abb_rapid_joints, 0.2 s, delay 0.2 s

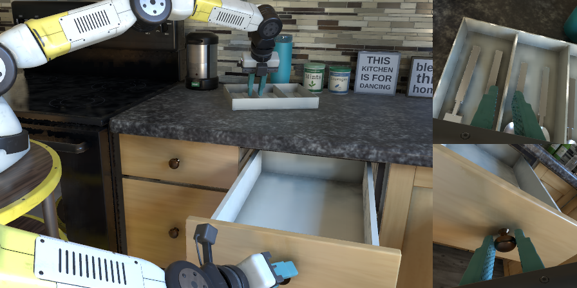R joints 36 84 51 86 29 19 6, 739 57 43, 36 85 -37, 71 1 71, 31. L joints 49 60 12 37 -47 70 -99, 528 803 189, -20 46 -87, 92 39 0, 23. Camera 811 -546 484, -28 90 -33, 95 30 1
T_ROB_R: MoveAbsJ [36.2,83.9,50.9,86.0,29.1,19.3,5.9], vmax, fine, tool0;
T_ROB_R: g_MoveTo 31.0;
T_ROB_L: MoveAbsJ [49.3,60.1,11.8,36.8,-47.5,70.1,-99.2], vmax, fine, tool0;
T_ROB_L: g_MoveTo 23.4;

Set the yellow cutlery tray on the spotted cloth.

T_ROB_R: MoveAbsJ [35.6,84.2,51.2,86.1,29.3,18.4,5.9], vmax, fine, tool0;
T_ROB_R: g_MoveTo 0.0;
T_ROB_L: MoveAbsJ [49.2,59.7,11.9,36.7,-47.3,70.7,-99.6], vmax, fine, tool0;
T_ROB_L: g_MoveTo 30.4;
